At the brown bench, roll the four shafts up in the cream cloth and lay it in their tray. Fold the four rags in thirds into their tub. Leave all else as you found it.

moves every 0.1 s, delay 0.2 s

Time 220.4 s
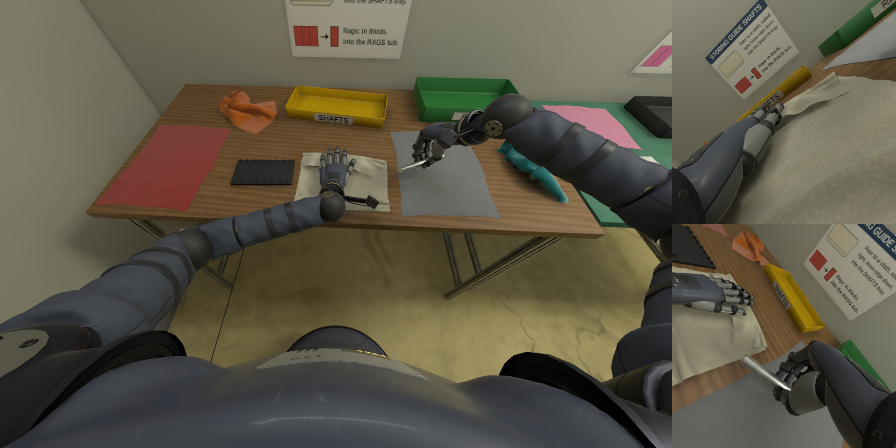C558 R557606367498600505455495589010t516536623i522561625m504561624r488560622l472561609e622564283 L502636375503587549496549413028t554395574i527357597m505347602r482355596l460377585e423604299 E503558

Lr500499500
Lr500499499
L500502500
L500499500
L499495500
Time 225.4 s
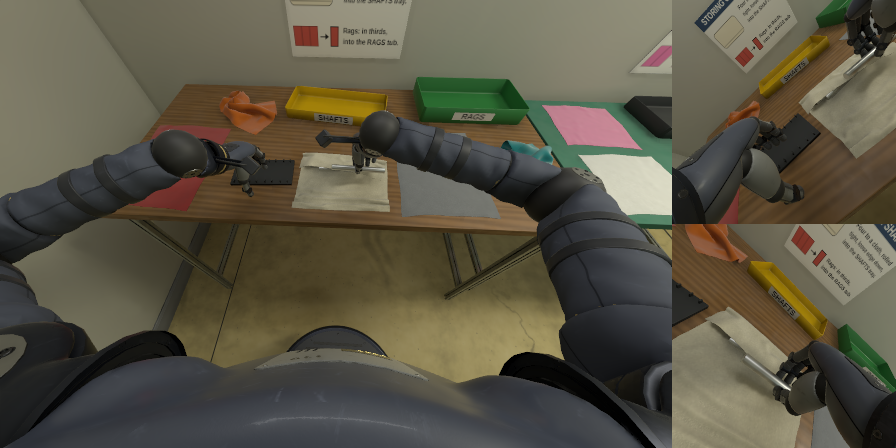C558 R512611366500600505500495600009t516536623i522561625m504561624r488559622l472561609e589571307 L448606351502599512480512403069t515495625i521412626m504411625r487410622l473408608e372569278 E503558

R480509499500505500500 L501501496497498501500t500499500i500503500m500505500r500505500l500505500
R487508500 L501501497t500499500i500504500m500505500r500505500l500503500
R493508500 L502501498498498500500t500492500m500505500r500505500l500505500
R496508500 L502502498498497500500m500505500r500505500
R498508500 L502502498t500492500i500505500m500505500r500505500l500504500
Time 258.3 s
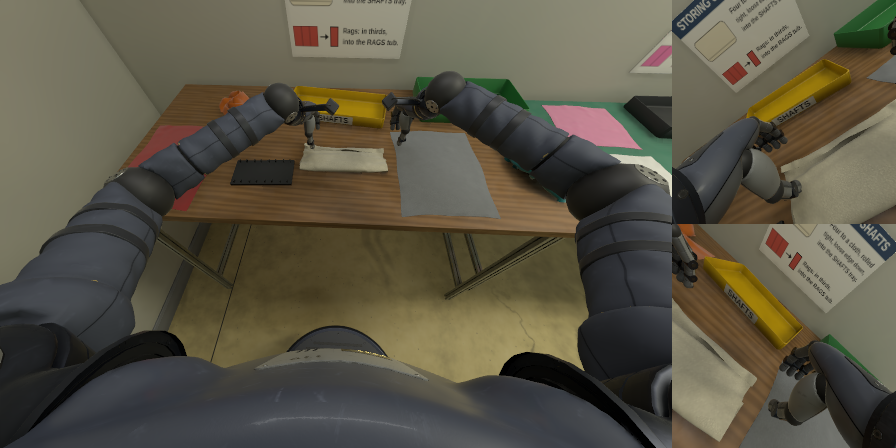C558 R545604393497599511486489598046t515517624i521577625m504577625r488577622l472579610e602564302 L482608397510598516490517402060t515491624i521415625m504415625r488414622l472412609e413577313 E503558

R531496487499487500500 L528503482494499504500t501504500i500497500m500497500r500497500l501498500
R528496488499487500500 L526504484494499504500t501510500i500491500m500490500r500490500l500492497
R525496489499488500500 L522507486494498503500t500507500l500493497
R518497492500492500500 L515509490i500494500
R512499494500495500500 L509509494
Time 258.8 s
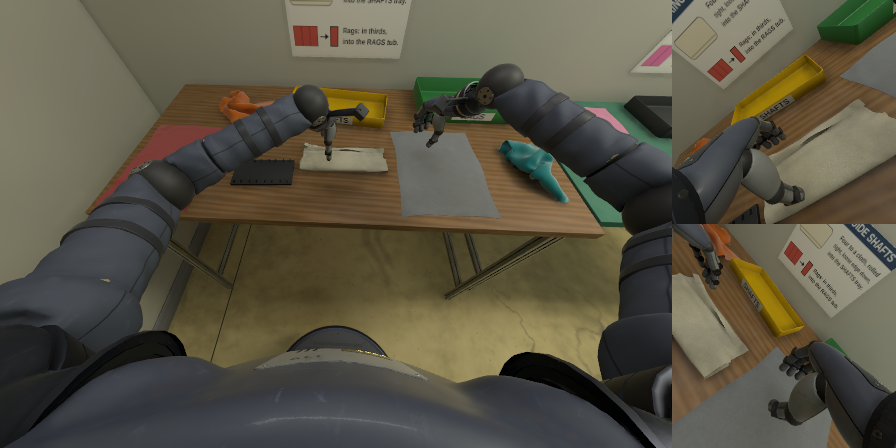C558 R563601386497600508461491592046t515517624i521577625m504577625r488577622l472579610e616562291 L497610386504600505493506400083t515502625i521404626m504404626r487404622l472405607e426576317 E503558

R507500496499496500500 L503510497
R505500497499497500500 L500512499
R504500498500497500500 L500513500
R503500498500497500500 L500511500
R502500499 L500506499
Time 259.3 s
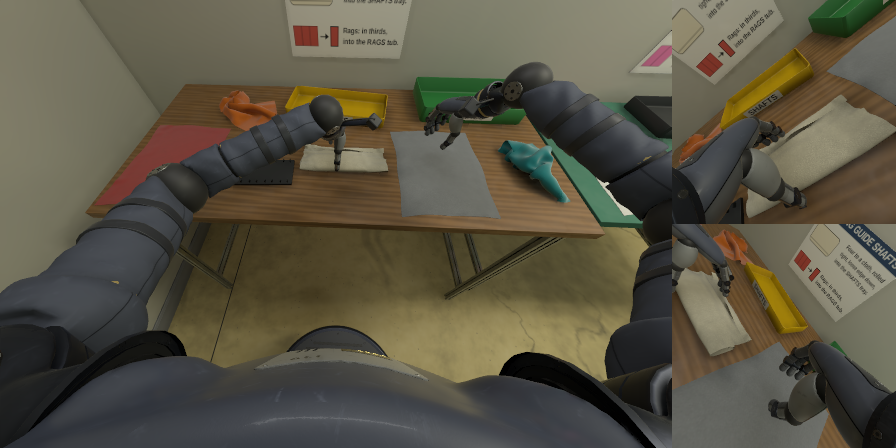C558 R569600383496600507453492588046t515517624i521577625m504577625r488577622l472579610e618562288 L500616384503600503493504400090t515506625i521400626m504401625r487400622l472400605e428579316 E503558

hold
L500500500
hold
hold
hold
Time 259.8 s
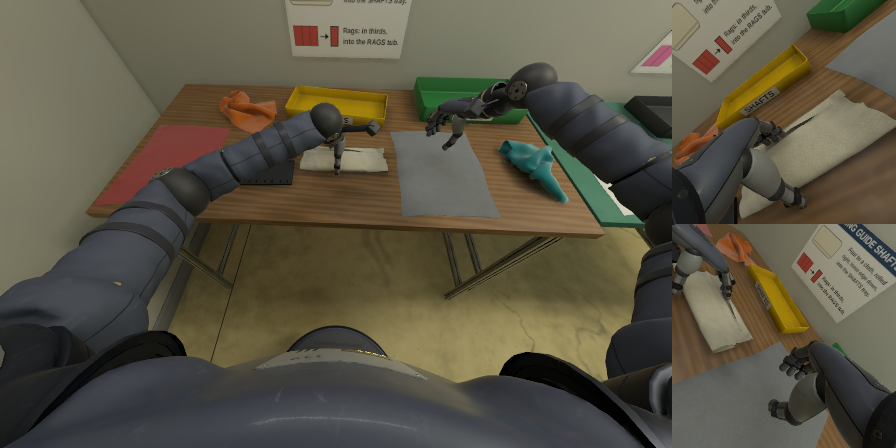C558 R569600383496600507451491587046t515517624i521577625m504577625r488577622l472579610e618562288 L500618384503600503493504400090t515506625i521400626m504401625r487400622l472400605e428580316 E503558

hold
R500499500
hold
hold
hold
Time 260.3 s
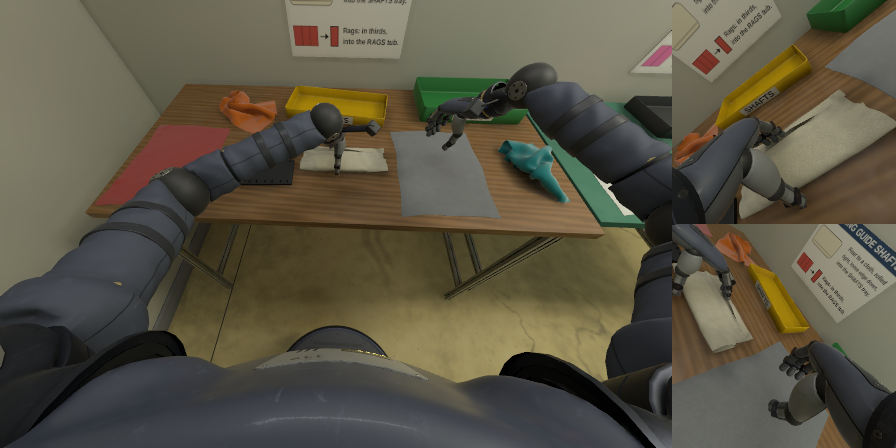C558 R569600383496600507451492587046t515517624i521577625m504577625r488577622l472579610e618562288 L500618384503600503493504400090t515506625i521400626m504401625r487400622l472400605e428580316 E503558

hold
hold
hold
hold
hold
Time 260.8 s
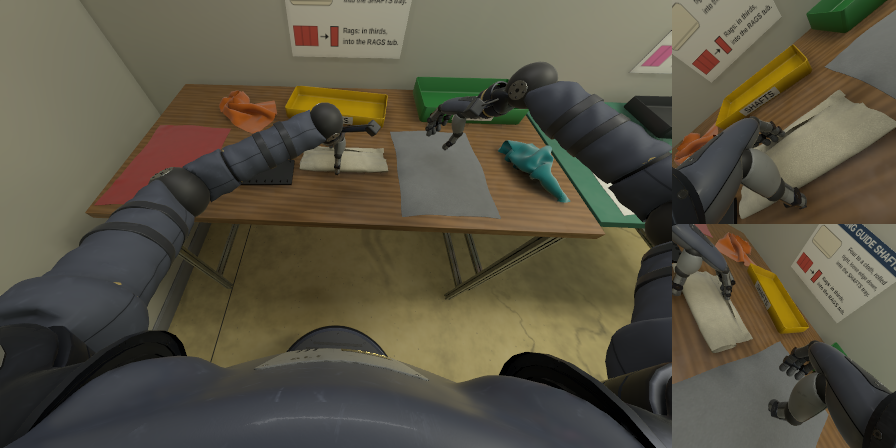C558 R569600383496600507451492587046t515517624i521577625m504577625r488577622l472579610e618562288 L500618384503600503493504400090t515506625i521400626m504401625r487400622l472400605e428580316 E503558

hold
hold
hold
hold
hold
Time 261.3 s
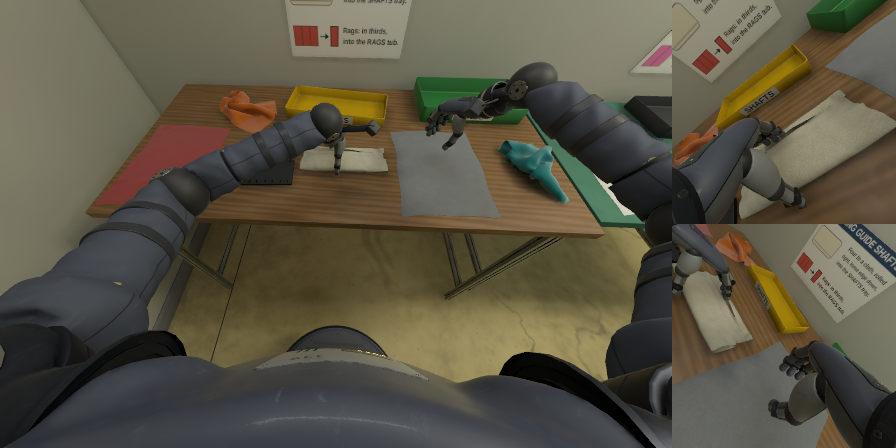C558 R569600383496600507451492587046t515517624i521577625m504577625r488577622l472579610e618562288 L500618384503600503493504400090t515506625i521400626m504401625r487400622l472400605e428580316 E503558

hold
hold
hold
hold
hold
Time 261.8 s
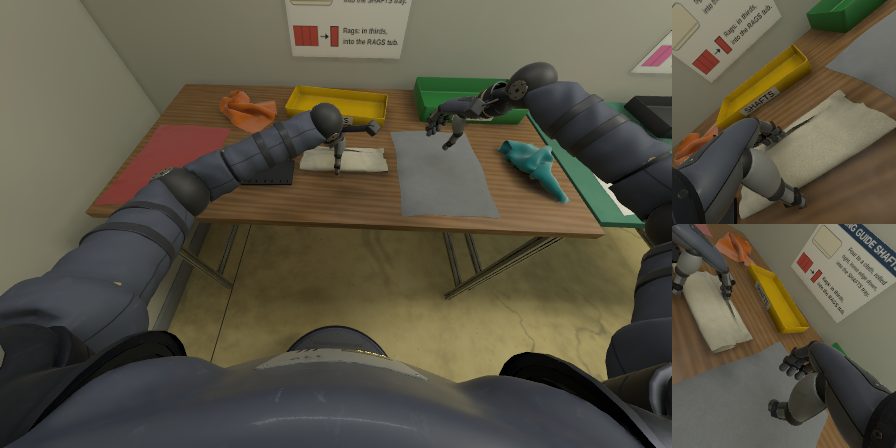C558 R569600383496600507451492587046t515517624i521577625m504577625r488577622l472579610e618562288 L500618384503600503493504400090t515506625i521400626m504401625r487400622l472400605e428580316 E503558

hold
hold
hold
hold
hold
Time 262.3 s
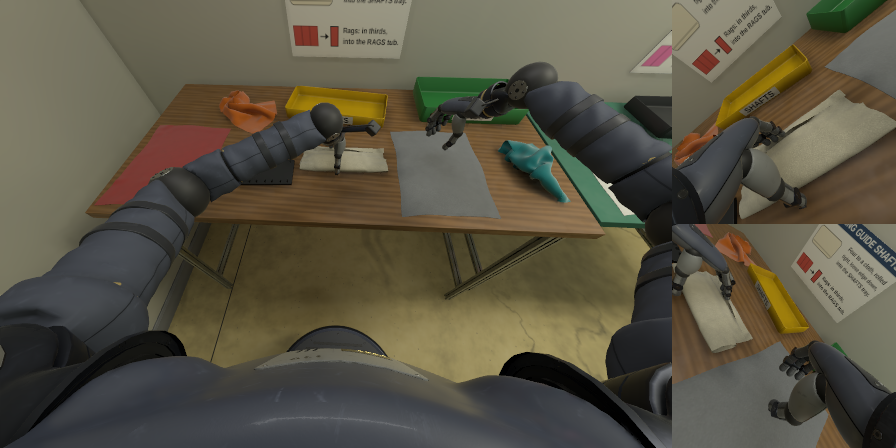C558 R569600383496600507451492587046t515517624i521577625m504577625r488577622l472579610e618562288 L500618384503600503493504400090t515506625i521400626m504401625r487400622l472400605e428580316 E503558

hold
hold
hold
hold
hold
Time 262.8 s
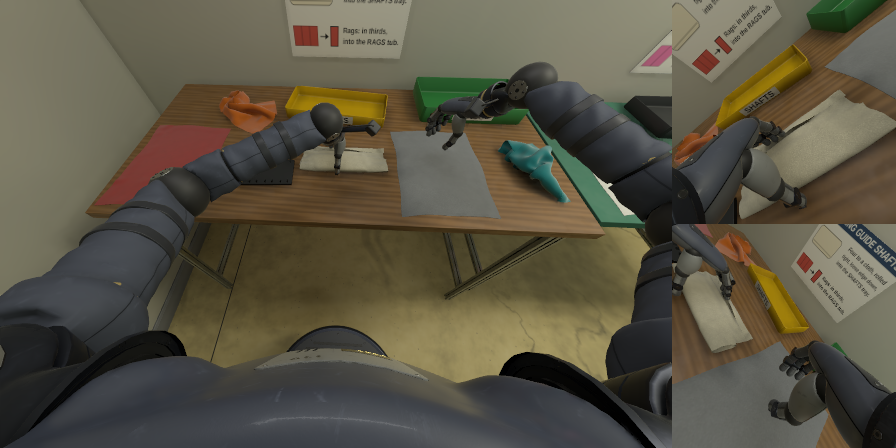C558 R569600383496600507451492587046t515517624i521577625m504577625r488577622l472579610e618562288 L500618384503600503493504400090t515506625i521400626m504401625r487400622l472400605e428580316 E503558

hold
hold
hold
hold
hold
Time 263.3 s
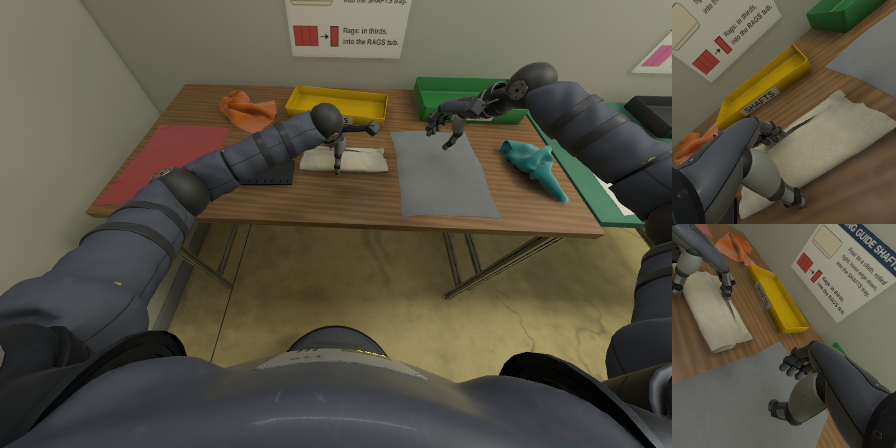C558 R569600383496600507451492587046t515517624i521577625m504577625r488577622l472579610e618562288 L500618384503600503493504400090t515506625i521400626m504401625r487400622l472400605e428580316 E503558

hold
hold
hold
hold
hold
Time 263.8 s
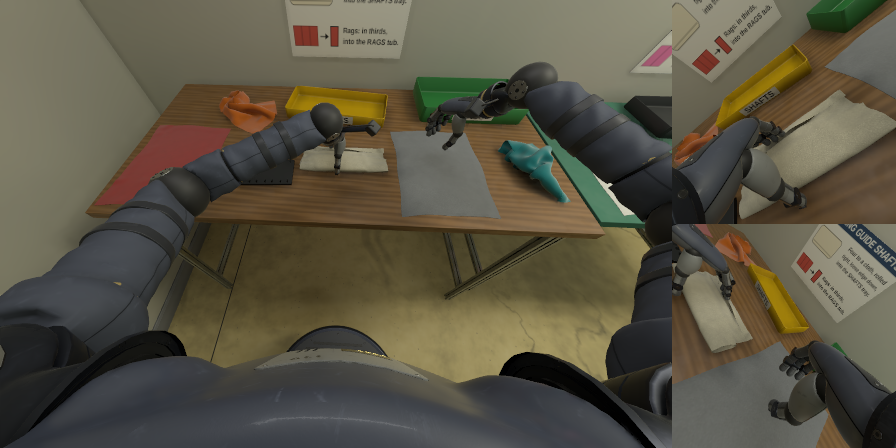C558 R569600383496600507451492587046t515517624i521577625m504577625r488577622l472579610e618562288 L500618384503600503493504400090t515506625i521400626m504401625r487400622l472400605e428580316 E503558

hold
L500502499t500499500i500501500m500501500r500501500l500501501
L500504497t500496500i500504500m500505500r500505500l500504502
L500504498
L499504499t500496500i500504500m500504500r500504500
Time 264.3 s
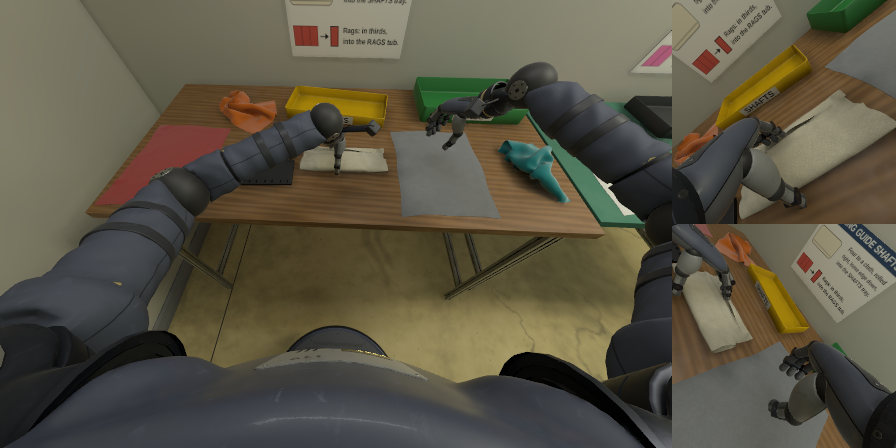C558 R569600383496600507451492587046t515517624i521577625m504577625r488577622l472579610e618562288 L500619384503600503493504400089t515505625i521401626m504401625r487401622l472401605e427580315 E503558

L500504500i500501500m500501500r500505500l500504502
L500504500t501487501i500506501m500504500l500504502
L500504500t500497500i500501500m500501500
L500504500t500488501i500506501m500504500r500502500l500503501
Lt500506499i500498499m500499500r500497500l500497499
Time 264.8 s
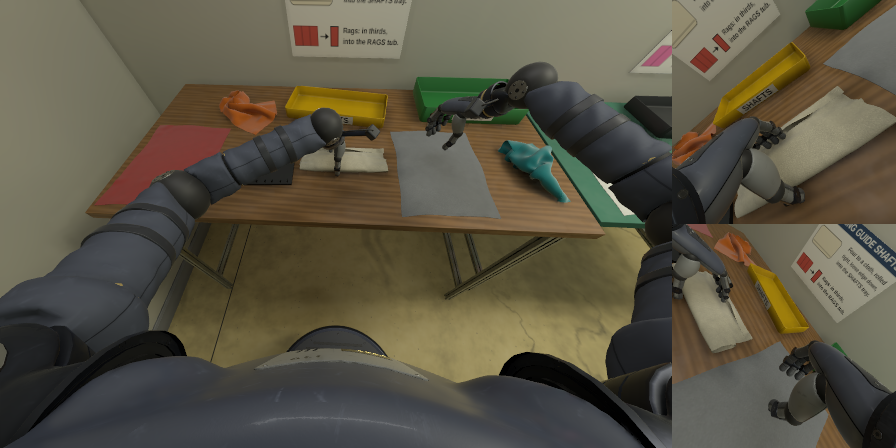C558 R569600383496600507451492587046t515517624i521577625m504577625r488577622l472579610e618562288 L500621383503600503493504400072t515495625i521408626m504408625r488409622l472407608e427581315 E503558

Lt500507499
Lt500508499
Lt500507499
Lt500505499
hold
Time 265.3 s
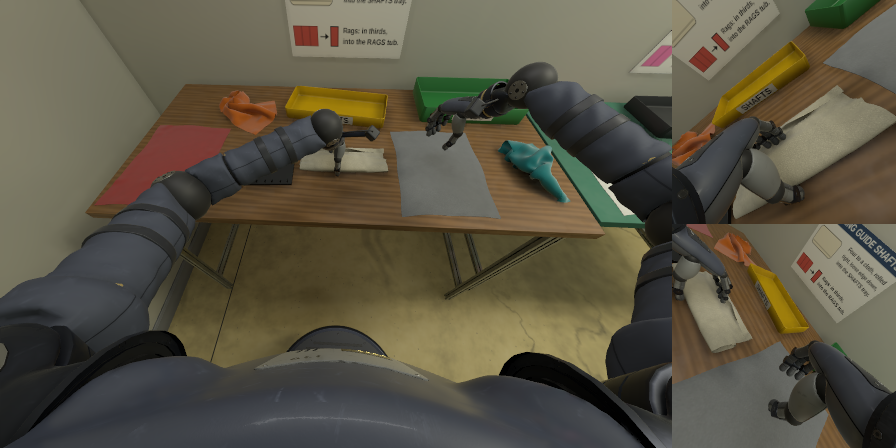C558 R569600383496600507451492587046t515517624i521577625m504577625r488577622l472579610e618562288 L500621383503600503493503400077t515499625i521407625m504407625r487406622l472406607e428581315 E503558

hold
Lt500496500i500503500m500503500r500503500l500502501
Lt500492501i500504500m500502500r500506500l500505502
Lt501482501i500508501m500504500r500506500l500505502
Lt501474500i500512501m500507500r500505500l500505501
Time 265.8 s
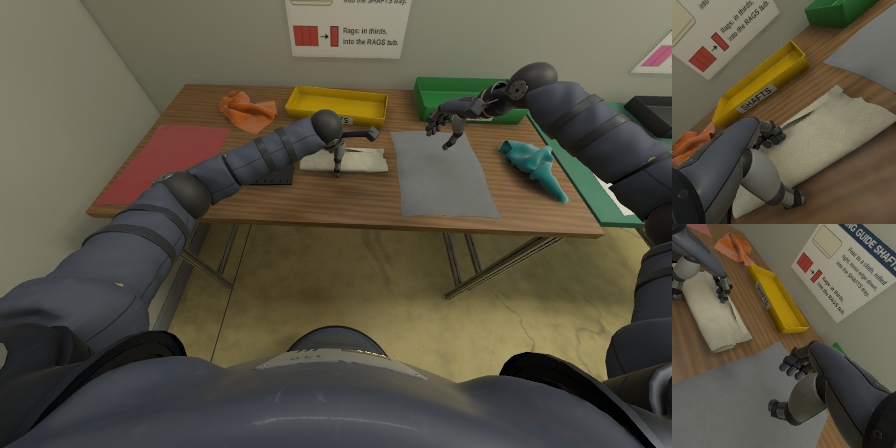C558 R569600383496600507451492587046t515517624i521577625m504577625r488577622l472579610e618562288 L500622383503600503493503400079t515502624i521408625m504408625r487408622l472406608e428581315 E503558

Lt501481500i500508500m500505500r500504500
Lt501480498i500511499m500507499r500505500l500504500
L499502502r500505500l500503500
Lt501478497i499513499m500507499l500503500
Lm500507499r500505500l500503500
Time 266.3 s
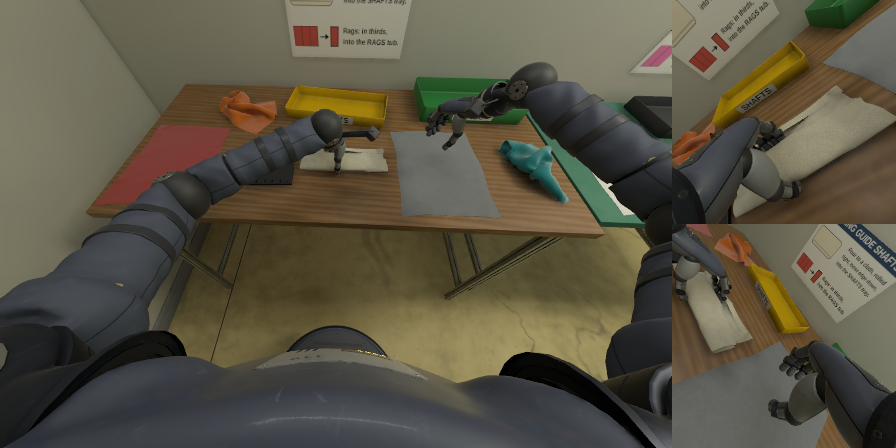C558 R569600383496600507451491587046t515517624i521577625m504577625r488577622l472579610e618562288 L500621383503600503493503400062t515490625i521414626m504413625r488415622l472414609e428581315 E503558

hold
Lt501477497i500514499m500508499r500505500l500502500
hold
Lt501476497
Lr500503500
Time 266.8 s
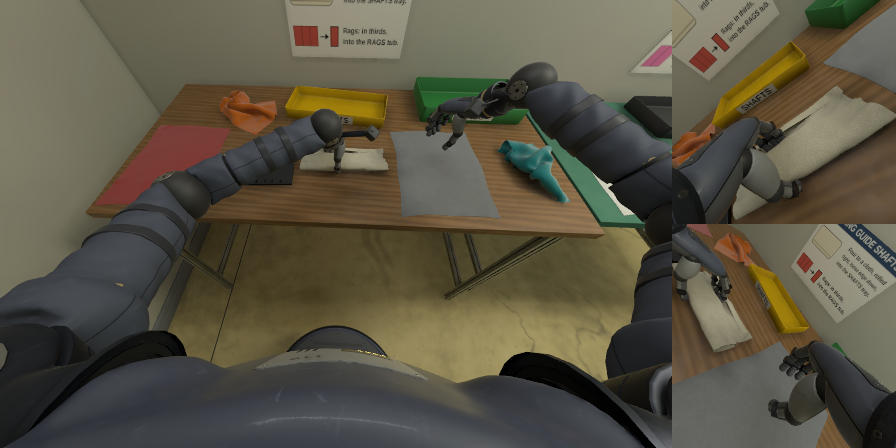C558 R569600383496600507451491587046t515517624i521577625m504577625r488577622l472579610e618562288 L500621384503600503493504400061t516490625i521414625m504414625r487416622l472418609e428581315 E503558

hold
hold
Lt501480495i500515498m500509499r500503500l500506500
hold
Lr500503499
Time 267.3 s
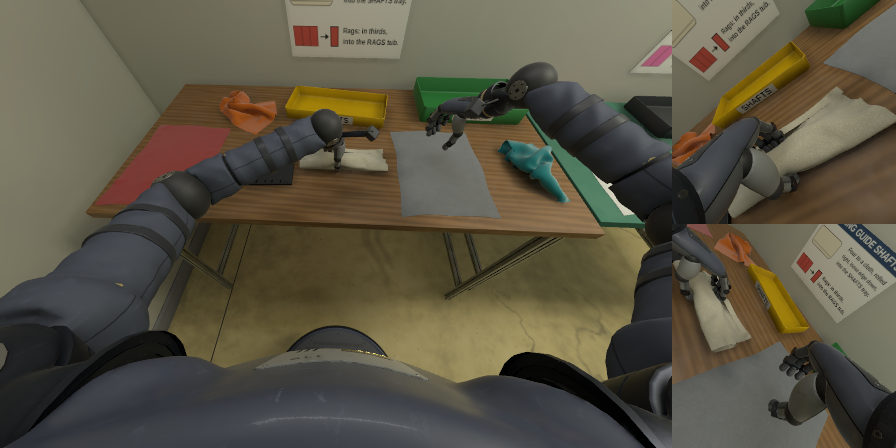C558 R569600383496600507451491587046t515517624i521577625m504577625r488577622l472579610e618562288 L500621384503600503493504400047t516481624i521419625m504419624r487419622l472419609e428581315 E503558

Lr500503499l500502500
Lm500509499r500503500
hold
Li499515498l500501500
Lt501478495r500503500
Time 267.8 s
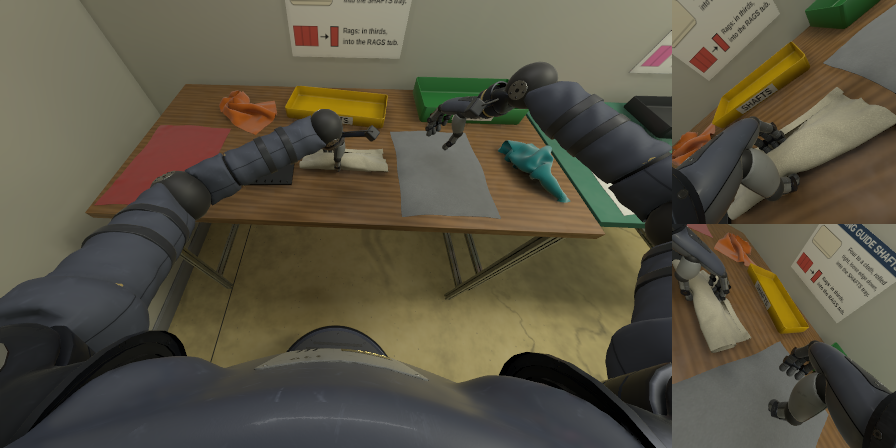C558 R569600383496600507451491587046t515517624i521577625m504577625r488577622l472579610e618562288 L500621384503600504493504400046t516482624i521420625m504420625r487421621l472425609e428581315 E503558

hold
Lr500503499
Li500515498
hold
hold
Lm501509499
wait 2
Ll500501500
hold
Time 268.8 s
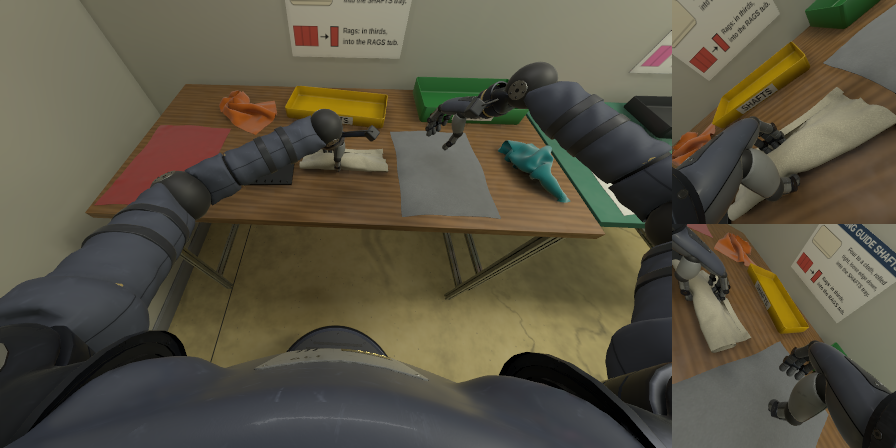C558 R569600383496600507451491587046t515517624i521577625m504577625r488577622l472579610e618562288 L500621384503600504493504400046t516482624i521421625m504421625r487422621l472426609e428581315 E503558

L500500499
L500499499
L500498500
L500497500
L500496500t501477495
L500497500i500515498r501502500
L500498500t501479495m500509498r500502500l500501500e499495502
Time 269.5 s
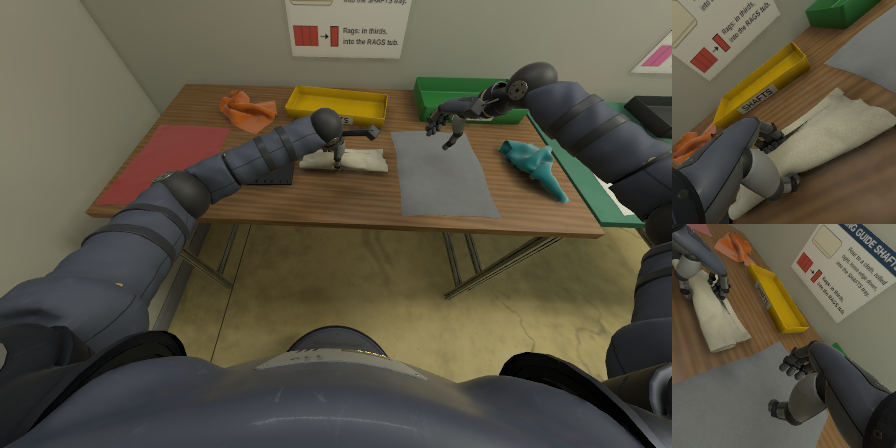C558 R569600383496600507451492587046t515517624i521577625m504577625r488577622l472579610e618562288 L500620384503600504493504400044t516481624i521422625m504422625r487424621l472427609e428581315 E503558

L500501500i500513498l500502500
L499501501t501482496i500512498m500507499r500502500l500503500
L499498501t501490498i500509499m500506500l500505500
L500495499t500491498i499510498r500502500
L500493499t501489496i499511497m500506499l500504500
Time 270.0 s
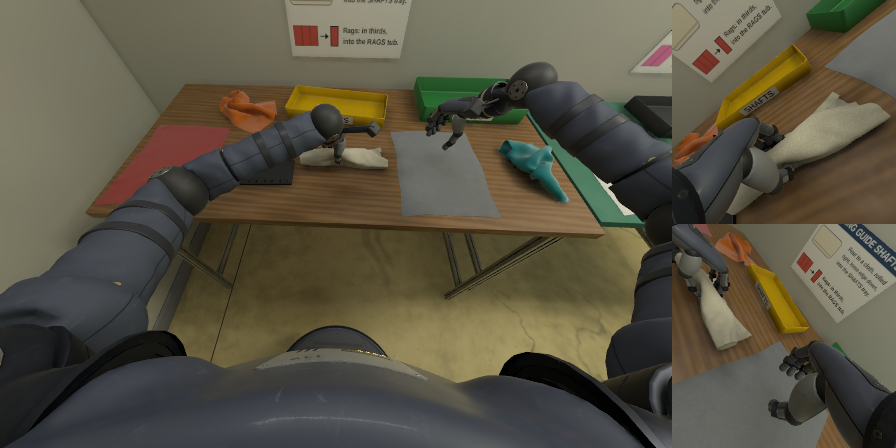C558 R569600383496600507451492587046t515517624i521577625m504577625r488577622l472579610e618562287 L500618383503600503493504400018t516464621i521432625m504431624r487427621l472429609e427579316 E503558

L500491500t501487496i499512497m500507499r500502500l501504500
L500490501
L500490500t501488496l500503500
L500492499t500495498i500505499m500503499l500504500
L500492500t499503502i500500501m500501501
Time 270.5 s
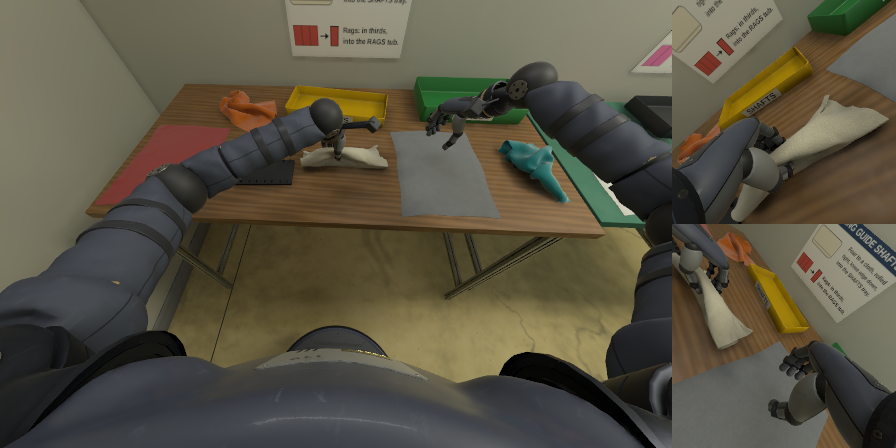C558 R569600383496600507451492587046t515517624i521577625m504577625r488577622l472579610e618562288 L500615383503600503493504400002t517457620i520441623m504438624r487429621l473435609e427578316 E503558

L500492500t498512504i501496502m500498501r500499501
Lt499513504i501495502m500498502l500502500
Lt499508503i501497501m500499501l500502500
hold
hold
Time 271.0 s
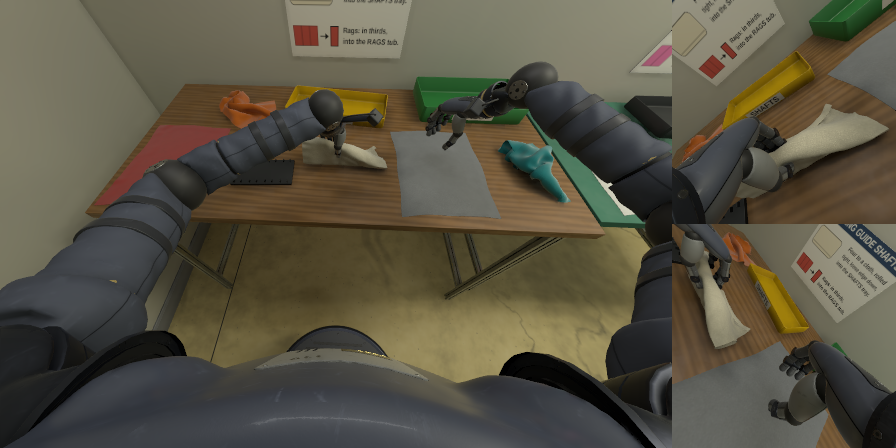C558 R569600383496600507451492587046t515517624i521577625m504577625r488577622l472579610e618562288 L500612383503600503493504400016t515468624i521437625m504437625r487428622l472439609e427576317 E503558

Li500501500m500501500l500501500
Ll500502500
Lt500498499
L500499500i500501500m500501500
hold
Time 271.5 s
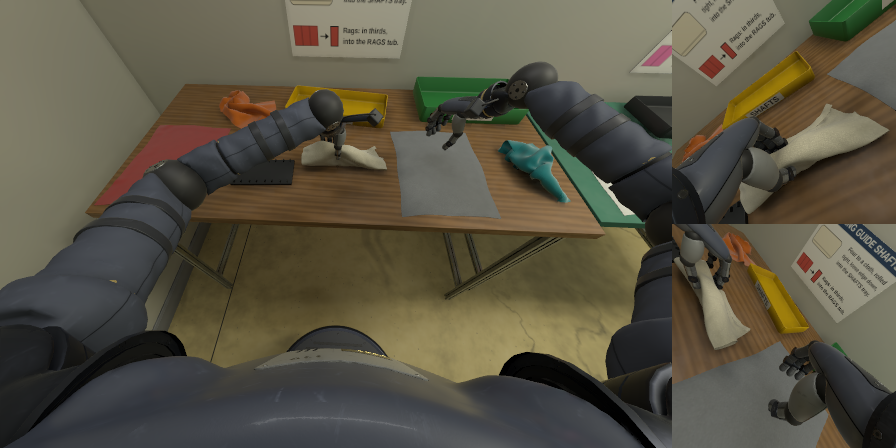C558 R569600383496600507451492587046t515517624i521577625m504577625r488577622l472579610e618562288 L500612383503600503493504400016t515469625i521438625m504438625r487428622l472441610e427576317 E503558

hold
hold
L499502500
L499504500
L500506500
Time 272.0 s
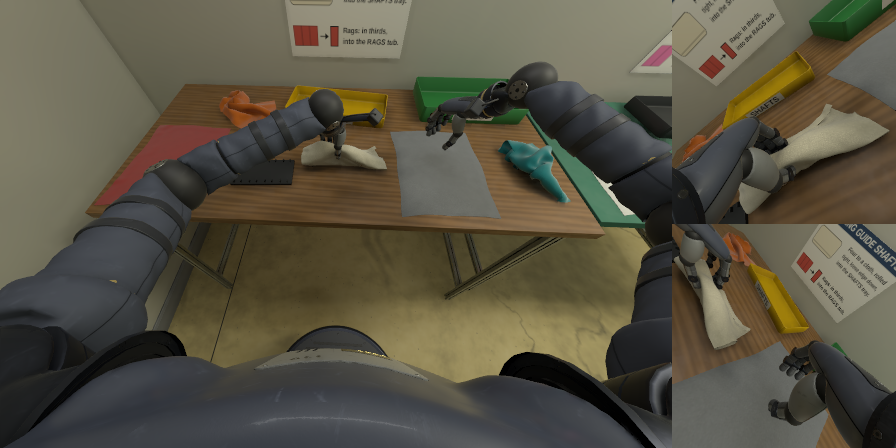C558 R569600383496600507451492587046t515517624i521577625m504577625r488577622l472579610e618562288 L500612383503600503493504400015t515469624i521438625m504439625r487428622l472442610e427576317 E503558

L500506500
L500506499
L500505500
L500506500
L500506500
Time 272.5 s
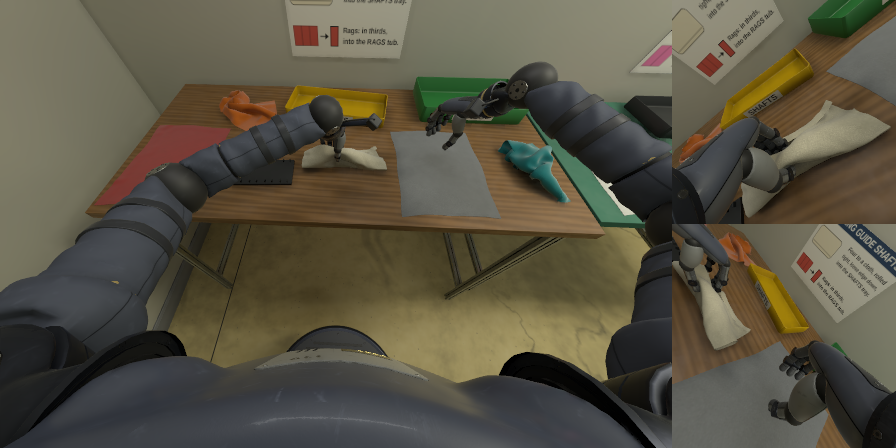C558 R569600383496600507451491587046t515517624i521577625m504577625r488577622l472579610e618562288 L500615383503600503493504400015t515468624i521439625m504439625r487428622l472442610e427578316 E503558

L500505499
L500505499
L500505500
L500505500
Lt500501500i500498500m500498500r500501500l500497500
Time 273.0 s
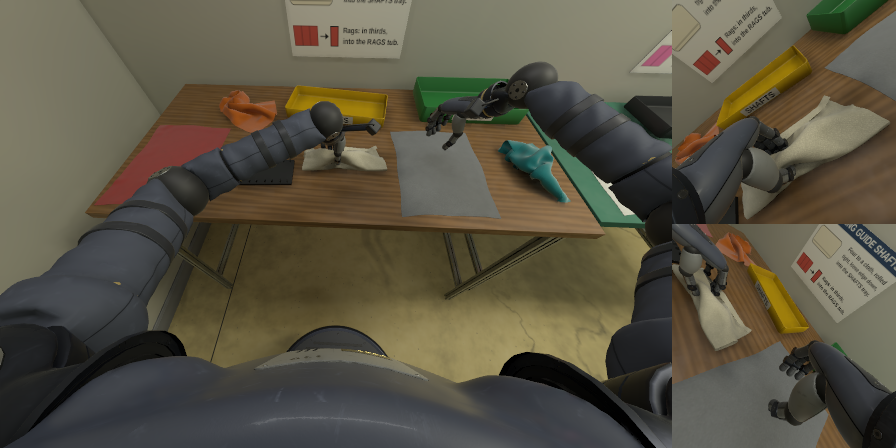C558 R569600383496600507451491587046t515517624i521577625m504577625r488577622l472579610e618562288 L500618384503600504493504400014t515468624i521439625m504439625r487428622l472442610e427579316 E503558

Lt500503500i500495500m500495500r500503500l500493500
Lt500505500i500493500m500493500r500504500l500490500
Lm500493501l501493500
L500504500i500495501l500494500
Lt500503500i499495501m500494502r500498500l500495500
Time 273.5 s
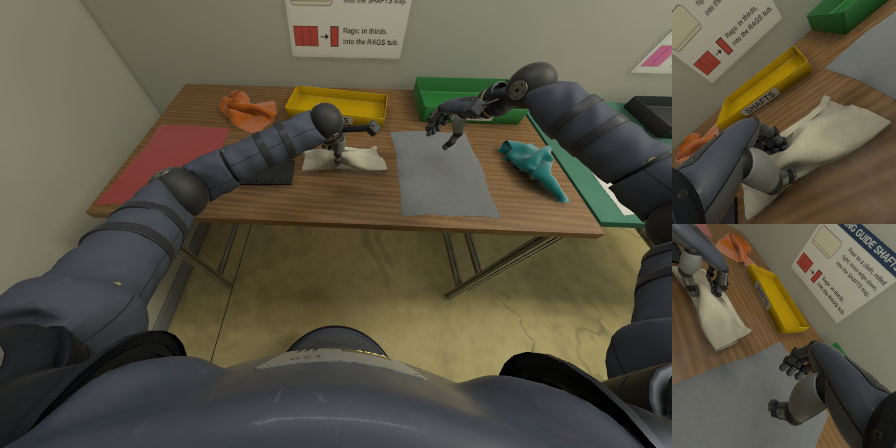C558 R569600383496600507451491587046t515517624i521577625m504577625r488577622l472579610e618562288 L500618384503600504493504400024t515473624i521434625m504434624r488432622l472433610e427580316 E503558

L500502500i500498500m500498500
Lt500504500i500497500m500497500r500496500l500496500
Li500499500m500498500
L500500500t500504500i500496500m500496500r500496500l500496500
Lr500497500l500496500
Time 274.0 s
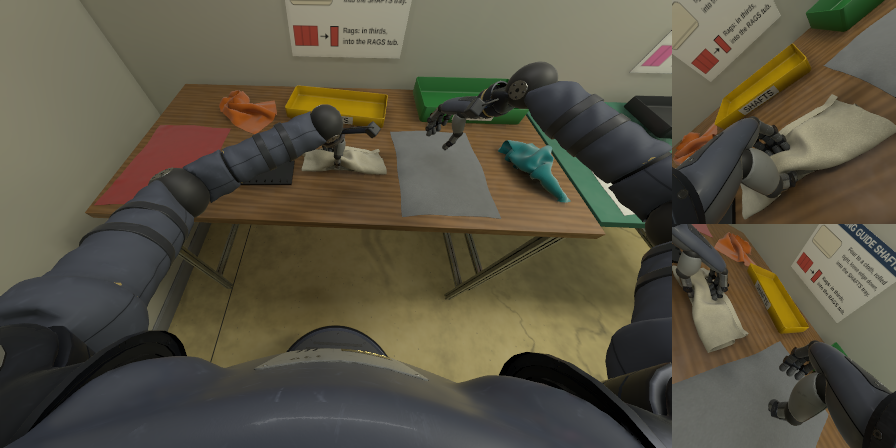C558 R569600383496600507451492587046t515517624i521577625m504577625r488577622l472579610e618562288 L500619383503600503493504400033t515477624i521429625m504429625r487429622l472427610e427580316 E503558

L500501500m500497500
Lm500497500r500499500
Lt501504500i500496500m500494500r500496500l500497500
Li500497500m500494500
Lm500494501
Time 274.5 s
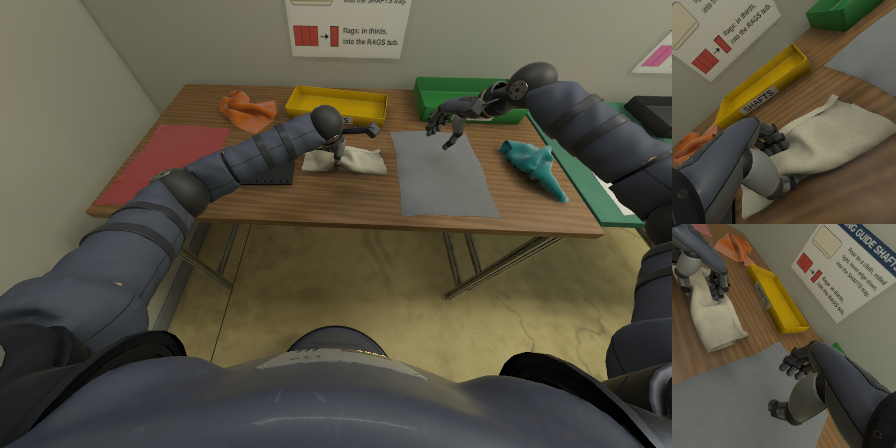C558 R569600383496600507451491587046t515517624i521577625m504577625r488577622l472579610e618562288 L500619383503600503493504400040t515481624i521425625m504426625r487425622l472422610e427580316 E503558

Lt500501500
Lt500503500i500497500m500493501r500497500l500497500
hold
Li500497500m500495500
hold
